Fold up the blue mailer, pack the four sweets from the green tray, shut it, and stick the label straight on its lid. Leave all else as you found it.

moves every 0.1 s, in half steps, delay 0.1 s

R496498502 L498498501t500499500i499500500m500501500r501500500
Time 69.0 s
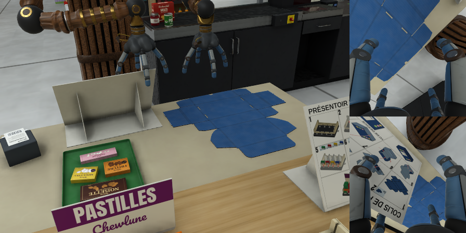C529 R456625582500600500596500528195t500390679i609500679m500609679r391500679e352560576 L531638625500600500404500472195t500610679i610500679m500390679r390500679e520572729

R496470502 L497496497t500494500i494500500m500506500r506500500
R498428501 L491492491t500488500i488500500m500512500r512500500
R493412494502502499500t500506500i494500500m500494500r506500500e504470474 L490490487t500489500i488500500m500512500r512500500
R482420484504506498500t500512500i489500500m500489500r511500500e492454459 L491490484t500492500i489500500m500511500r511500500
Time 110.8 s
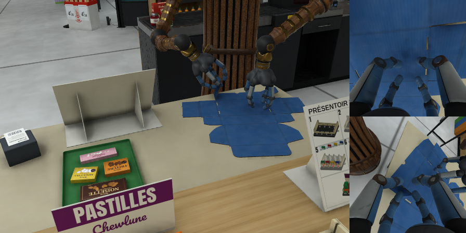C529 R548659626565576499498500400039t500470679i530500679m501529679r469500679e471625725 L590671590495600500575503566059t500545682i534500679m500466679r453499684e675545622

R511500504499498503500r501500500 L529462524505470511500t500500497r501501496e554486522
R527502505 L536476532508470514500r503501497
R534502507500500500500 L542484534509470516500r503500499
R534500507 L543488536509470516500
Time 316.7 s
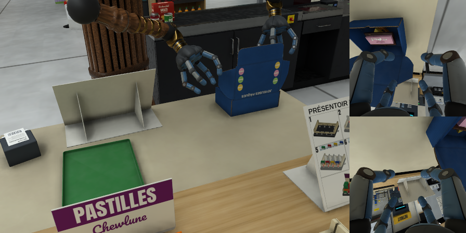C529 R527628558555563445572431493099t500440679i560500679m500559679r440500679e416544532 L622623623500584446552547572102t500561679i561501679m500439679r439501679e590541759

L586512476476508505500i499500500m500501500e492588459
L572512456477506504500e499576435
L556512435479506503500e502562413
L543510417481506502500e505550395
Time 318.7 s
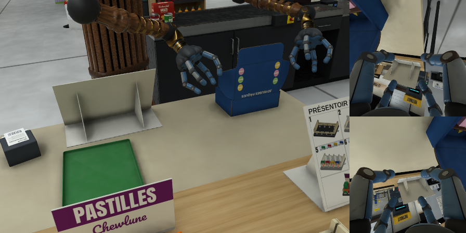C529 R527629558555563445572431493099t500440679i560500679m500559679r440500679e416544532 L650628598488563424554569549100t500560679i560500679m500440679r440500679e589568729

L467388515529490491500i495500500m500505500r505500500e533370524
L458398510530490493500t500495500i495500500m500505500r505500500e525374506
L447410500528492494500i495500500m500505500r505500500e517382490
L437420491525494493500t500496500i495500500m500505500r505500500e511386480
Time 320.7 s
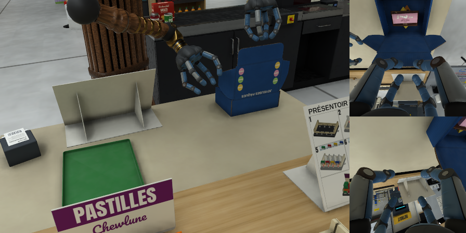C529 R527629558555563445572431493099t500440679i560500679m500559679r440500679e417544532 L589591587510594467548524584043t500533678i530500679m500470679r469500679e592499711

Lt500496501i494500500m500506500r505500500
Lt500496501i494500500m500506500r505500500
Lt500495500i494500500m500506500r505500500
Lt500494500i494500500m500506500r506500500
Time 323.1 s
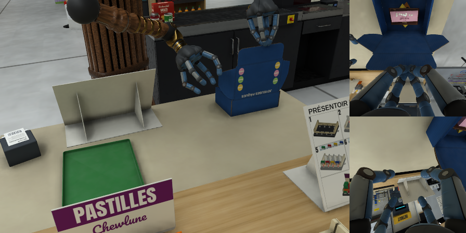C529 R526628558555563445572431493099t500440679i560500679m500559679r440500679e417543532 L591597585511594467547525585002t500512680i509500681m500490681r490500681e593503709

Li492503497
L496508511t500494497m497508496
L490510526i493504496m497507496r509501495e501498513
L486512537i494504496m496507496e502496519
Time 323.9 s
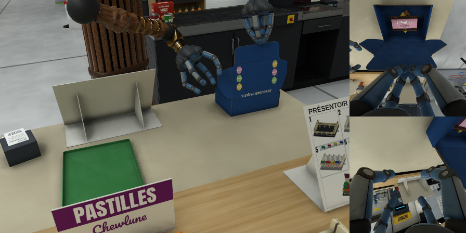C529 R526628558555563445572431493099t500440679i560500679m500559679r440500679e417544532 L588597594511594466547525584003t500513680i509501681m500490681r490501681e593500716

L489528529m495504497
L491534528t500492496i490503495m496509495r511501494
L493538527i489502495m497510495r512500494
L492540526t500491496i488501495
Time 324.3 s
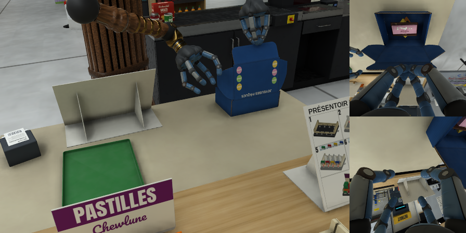C529 R526628558555563445572431493099t500440679i560500679m500559679r440500679e417544532 L586601600511594467548524584003t500513680i510502681m500491680r490502681e593501721

L491538524m497511495r512500494e503516507
L491538524i487500494m498511495e503518503
L492540521t500491496m498512495e504522500
L494542516i487499493m498511494r512499493
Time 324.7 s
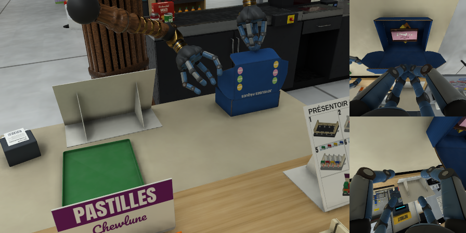C529 R527628558555563445572431493099t500440679i560500679m500559679r440500679e417544532 L584609605511594467548524585002t500513680i510502682m500491681r490501681e594504724

L497544508t500490495i487499491m499512492r513499492
L499544498t500489494i486499490m499514491r515499491
L502544490t500488494i482499492m499517492r517499492
L503542483t500487493i480498491m500519491r518499491e504534470
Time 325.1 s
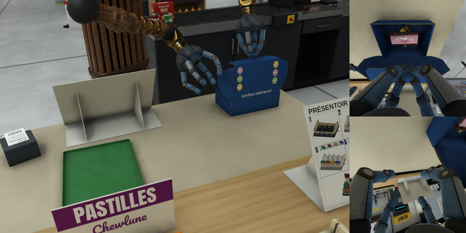C529 R527628558555563445572431493099t500440679i560500679m500559679r440500679e417543532 L584618606510594467547524585002t500512680i510502681m500490681r490501681e595510723

L503536479t500486493i479499490m499520490r519499489e502528466
L502526481t500486492i481499486m499519487r519499487
L500512491t500492496i490499492m499510493r511499493
L499502498t500494497i493500494m499507495r508500495
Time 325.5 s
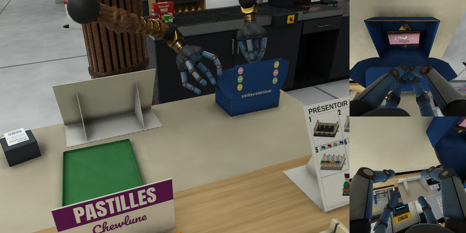C529 R527629558555563445572431493099t500440679i560500679m500559679r440500679e417544532 L586625601510594467547524585002t500512681i509502682m500491681r490501681e596515719

Lt500494496m499507495r508500495
Lt500495496r508501495
Lm499507495r508501495
Li492500495
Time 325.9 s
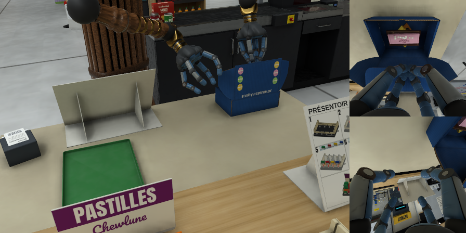C529 R527628558555563445572431493099t500440679i560500679m500559679r440500679e417544532 L586625601510594467547524585003t500513680i510501681m500490680r490501681e596516718

Lm500507496r507501496
hold
L496494515t500500499i498501498m500502498r502501498
L491482539t500520502i520501502m499480502r480501502
L499476555t500542502i539501501m499459501r461500501
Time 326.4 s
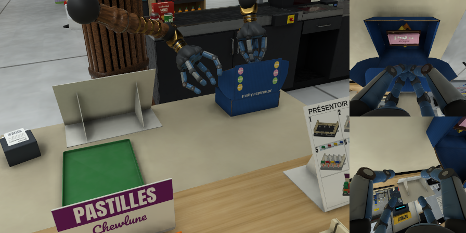C529 R527629558555563445572431493099t500440679i560500679m500559679r440500679e417544532 L585625602510594467547524585004t500513679i511501680m500489680r490501680e596515719

L513480558496502502500t500543499i541500499m500456500r457500500e497486556
L538490551493504503500t500528497i535499497m500459496r459499496e497494570
L569498545488504503500i520499498m501470495r477499497e495516577
L591506540485506505500m500480495r487499498e494530578
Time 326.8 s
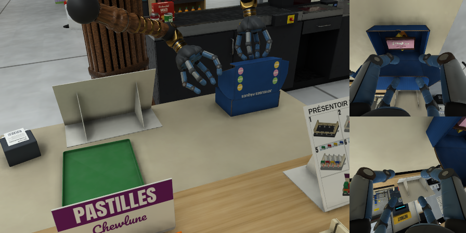C529 R526628558555563445572431493099t500440679i560500679m500559679r440500679e417543532 L589621614509593464548527583092t500558679i551502680m500446679r448501680e595512733

L597508535483506506500m500490498r497500501e493540567
L601508529480506505500i501499500m500498500r502500501e492556561
L602508522478508505500t500499500m500503501e491576557
L601512515478508505500i499499500m500507502r504499500e490598542
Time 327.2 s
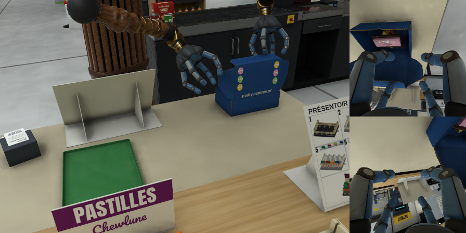C529 R527628558555563445572431493099t500440679i560500679m500559679r440500679e417543532 L608622621504589454550538578114t500561679i561501679m500427675r436500678e593520750

L604512505476508505500m500509502e488614523
L597512491476508505500m500509502e491614495
L587510474476508505500m500507502e492606468
L571512452477508504500m500505501e498596437
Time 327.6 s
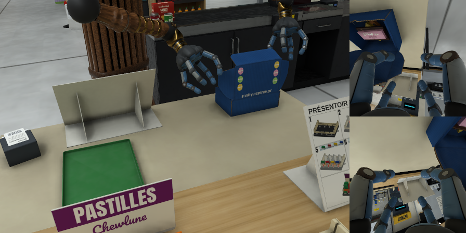C529 R527628558555563445572431493099t500440679i560500679m500559679r440500679e416543532 L634625622495578438553555565105t500560679i560500679m500435678r440500679e591542756

L554510431481506502500e500578414
L540510414483504501500e503560395
L533510404483504501500e501548381
L522508422487504500500e498532400
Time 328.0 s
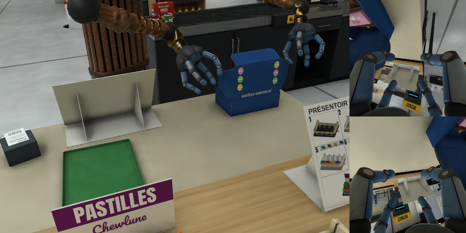C529 R527628558555563445572431493099t500440679i560500679m500559679r440500679e416543532 L646627610489568428554565553101t500560679i560500679m500440679r440500679e591560739

L504504461
L497496493499498498500
L495492502
hold
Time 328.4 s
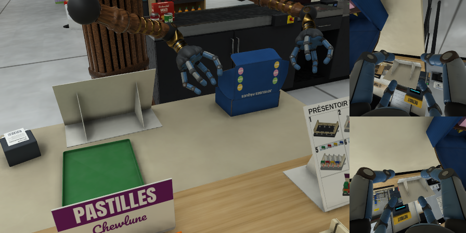C529 R527629558555563445572431493099t500440679i560500679m500559679r440500679e417544532 L651629597486562423554570547101t500560679i560500679m500440679r440500679e590564728

hold
L496498495
L495498494
hold
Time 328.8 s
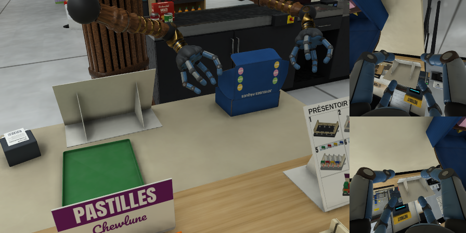C529 R527628558555563445572431493099t500440679i560500679m500559679r440500679e416544532 L651629597487562423554570547101t500560679i560500679m500440679r440500679e590564728

L495496498
hold
hold
hold
R506500504 L486498498
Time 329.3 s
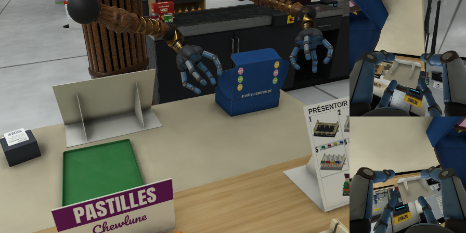C529 R527628558555563445572431493099t500440679i560500679m500559679r440500679e417544532 L650628596487563423554570547101t500560679i560500679m500440679r440500679e590564727

R516500510 L473496495
R519498513 L470498492
R517498514500502500500 L471498494
R516498521e533508509 L469496503
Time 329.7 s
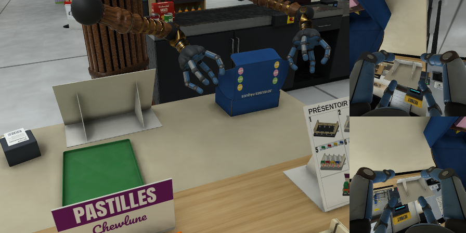C529 R529629559555563445572431493099t500440679i560500679m500559679r440500679e420545533 L647628596487563423554569547101t500560679i560500679m500440679r440500679e590564730

R514500531e535508510 L467496515
R516500535e539512513 L464498518
R519500533497500499500e539514513 L465498516i502499500
R522494529491494495500e537510514 L464498512497502499500
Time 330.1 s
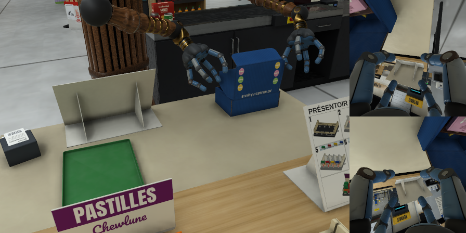C529 R534629566555563445572431493099t500440679i559499679m500559679r440500679e427547535 L640628598487563423554569547101t500560679i558501679m500440679r440500679e590564736

R524490524486488493500e534500511 L464496508496504500500
R525486521481484491500i502502500 L464492503488510499500
R526484519478480490500 L465486501480516496500i503498500
R528486509480474494500 L467484500478520495500
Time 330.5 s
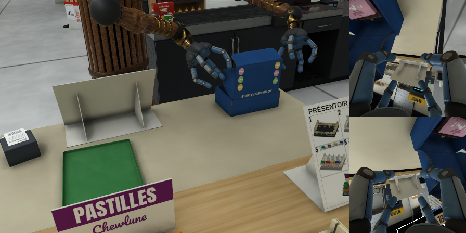C529 R540627571562555444569428506099t500440679i559499679m500559679r440500679e434547538 L633628599485559421557571542101t500560679i559501679m500440679r440500679e588567742

R531486501484468499500e504456494 L470484496480522496500e484542483
R531486495486466502500i502503500e498446492 L470486487484526494500e493526466
R529490496487466501500e495454494 L470488478488530492500i502498500e499516450
R516504506494472496500i501503501e486484493 L472490478490530492500e504508441
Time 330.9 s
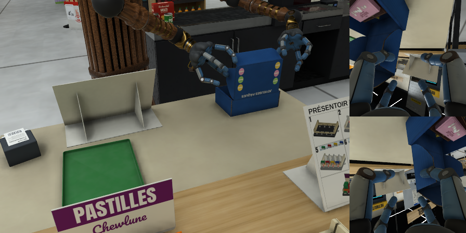C529 R548624573575547453564430532099t500440679i560499679m500559679r440500679e436539537 L626624598473548417566572521101t500560679i560500679m500440679r440500679e584576741

R500516520497478493500e482512495 L474490481490528493500e505502443
R488514532494488492500m501500500e499528503 L478502499490524498500
R483512541490496493500i503502501e518536511 L480516518491520504500
R485512544487500495500m503499499e529538515 L484518536490512502500
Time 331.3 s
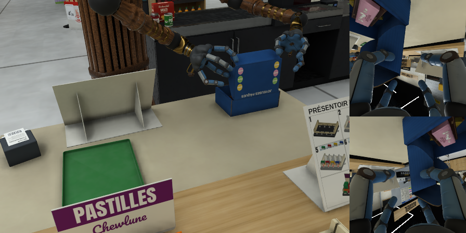C529 R550625575583542463556430545100t500440679i558500679m498560679r440500679e434539537 L621623595459545421572570502100t500560679i561501679m500440679r440500679e584577731

R487514543487500495500i503502500e533540520 L482514543486504498500
R486516542487502495500m503499499 L481512546485500496500i502498501
R485518540488502497500m503499500 L481514544485500496500
R485520535m504499500 L482518541488500497500
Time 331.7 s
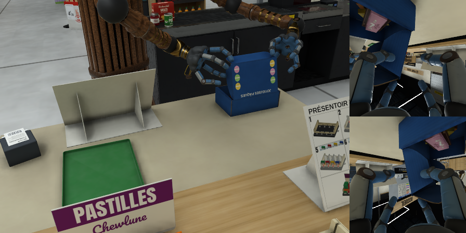C529 R547628585585535460552433553100t500440679i560500679m498560678r440500679e441547540 L618627604453537419572568489100t500560679i560500678m500440679r440500679e580585737

R485524535 L483522541493500499500i502498501
R486526533504500500500m504498500e513530514 L484524538501500502500e486512522
R486526533510500502500e509524511 L486526537508500503500e496500520
R488526532513502505500m503497500e503522507 L486526537512500503500e499494518
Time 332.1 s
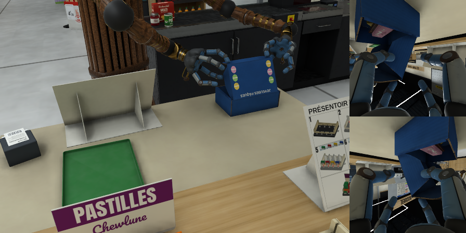C529 R544633593585534459552433554101t500440679i561501679m500561679r440500679e444554543 L615632613454533417573567486100t500560679i560500679m500440679r440500679e574591745

R488528532516502506500e498524505 L485528535516500506500e502490514
R489528529518500505500i499500500e493520503 L487530534520500506500
R489526525518500505500i498498500m502497500e494514501 L487528530520502506500
R491514515511500504500m502497500e496508500 L490516518512502503500i499501499
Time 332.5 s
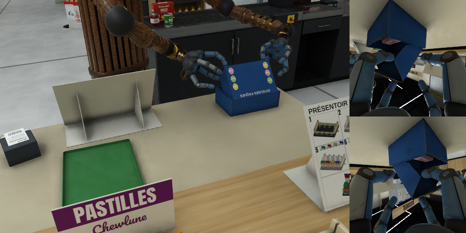C529 R542639600584541463554429545101t500440679i562502679m501561679r440500679e443560545 L612639621453541421571571494101t500560679i561498680m499439679r440500679e574590751

R495504504m501496500 L496504506m501502500
L498498501502500499500
Lm502503500
Rm500496500 Li500501500
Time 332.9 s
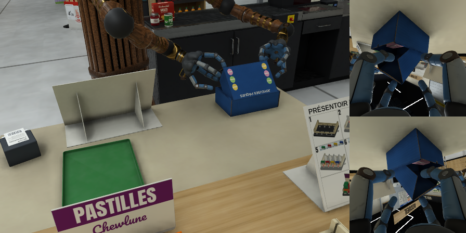C529 R542642602583544465556428542100t500440679i560500679m502560679r440500679e443561545 L611641624452544424569572498101t500560679i560499679m499439679r440500679e574588752

R497496499499500503500m499497500
R494472492493502514500
R493450484487502526500m499497500e526426490 Lm502503500
R498460468492498526500m499499500e513416485
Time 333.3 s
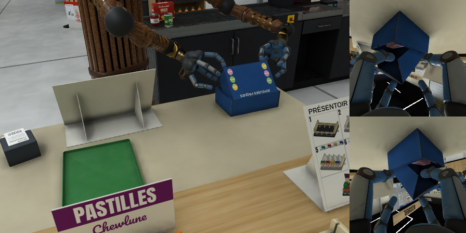C529 R541639601581547464559432543099t500440679i560500679m501559679r440500679e444558544 L611641624452544424569572498101t500560679i560500679m500439679r440500679e574588752

R507486453498496521500m499501500
R511516447m499502500 Lm501504500
R512540453503502501500
R512550468501512493500e498552510
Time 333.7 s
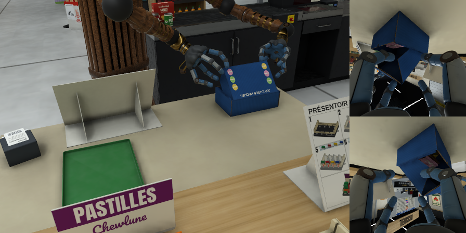C529 R542636594574557463567442546098t500440679i560500679m500558679r440500679e443545541 L611641624452544424569572498101t500560679i560500679m500439679r440500679e574588752

R509546485499520487500e515570524
R504534498498516490500 Lm501504499
R499524503499508494500
R496518502502504495500
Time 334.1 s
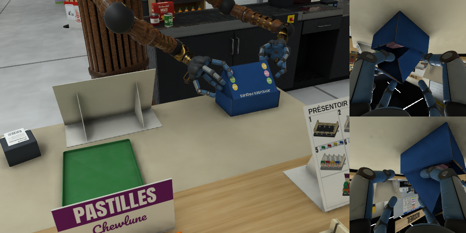C529 R545647588573552456568438539099t500440679i559499679m500559679r440500679e444557544 L612641624452544424569572498101t500560679i560500679m500440679r440500679e574588752

R496520500502504495500i502501500
R498520501502504495500
R498522501500502496500i506499501m503498499
R500518500498502496500i509498502 Lm498502500
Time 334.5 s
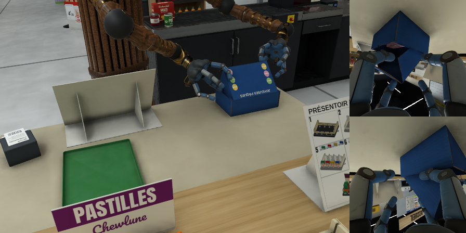C529 R544650588574550455567435536103t500440679i553502677m497563679r440500679e442562545 L611641624452544424569572498099t500560679i560500679m502442678r440500679e574588752

Ri513496503m505495499 Lm498501500
Ri516495503m505494499
Ri518494504m505493499 Lm498500500
Ri520493504m505492499 L501494502502498499500t500498500i498500500r502500500
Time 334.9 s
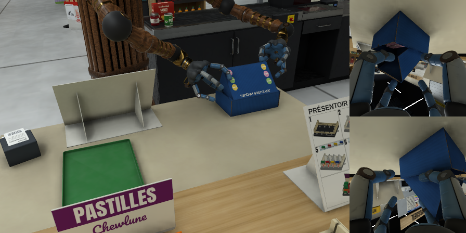C529 R544651588574550456566433535104t500440679i550504676m498564679r440500679e441564545 L611641624452544424569572498098t500560679i560500679m501442678r440500679e575588751

Ri522493504m505491499 L511474519510488498500t500495500i495500500m499500500r505500500
Ri524492504m505491499 L519452537519476494500
Ri526492504 L513444543523472492500t500495500i495500500m500499500r505500500e503440584
Ri528492504m504492499e518504511 L501448537523472492500t500496500i495500500r504500500e506430576
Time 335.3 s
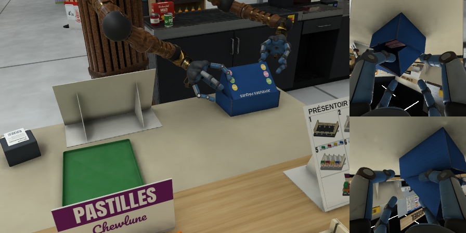C529 R544651588575550456566433535102t500440679i550503677m500562679r440500679e441564545 L614636628460551424571570510094t500556679i556500679m500442678r444500679e574584760

Ri529491504m504492499 L483458521523472492500t500492498i488500497m500512498r512500497e506426566
Ri531491504m503492499 L467466509523472492500t500499500i499500500m500501500r501500500e512418551
Ri532491504 L453472499522472495500i501500501m500504501r499500501e518412536
Ri534491503 L448476497520474495500t500502501m500501501e524406518
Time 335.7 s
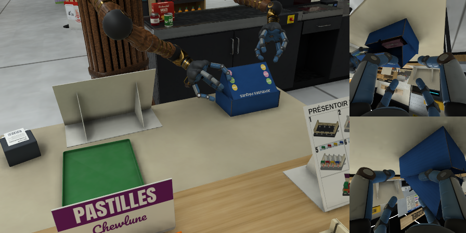C529 R544651588575550456565433534100t500440679i551502677m501560679r440500679e441563545 L613628633478564427570563534083t500550678i548500677m500447678r452500677e576567775

Ri535490503 L444480493519476494500e526408504
Ri537490502m502495499 L440482490517478494500e518448492
Ri538490502m502496499 L434486486518478496500e510500482
Ri540489502 L425490479520476495500e507544466
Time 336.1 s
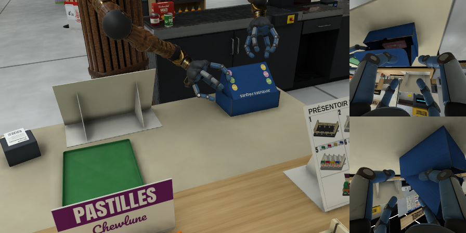C529 R544650588575550456565433534098t500440679i552502678m501558679r440500679e441563545 L600624632497577436563551558084t500552679i552500679m500448679r448500679e580549778

Ri541489501m501497499 L414492471519474494500e514546445
Ri542489501 L413500463519476494500
Ri543489500m501498499 L420514460515480495500
Ri544489500m501499499 L439534458510490498500
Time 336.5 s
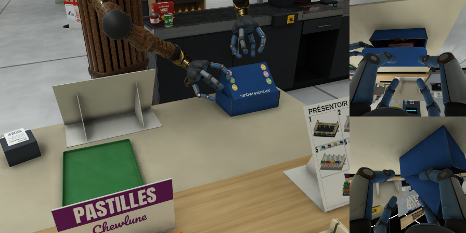C529 R544650588575550456565433534097t500440679i553501678m501557678r440500679e441563545 L583623627512585448552539576083t500551679i552500679m500448679r448500679e584557767

Ri545488500m501500500 L461546463
Ri545488499m500501500 L484548474
Ri546487499m500502500 L498546486500500500500
L503544488
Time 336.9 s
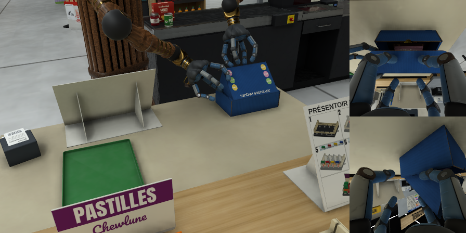C529 R544650588575550456565432534097t500440679i554502678m501557678r440500679e441563545 L574632619515587452549535580083t500551679i551500679m500448679r448500679e585565755

Ri547487498m499502500 L503540483
Rm499502501 L506536480i501500500
Ri548487498 L507532481r500501500
Ri548486498 L503534488m501500500e498516486
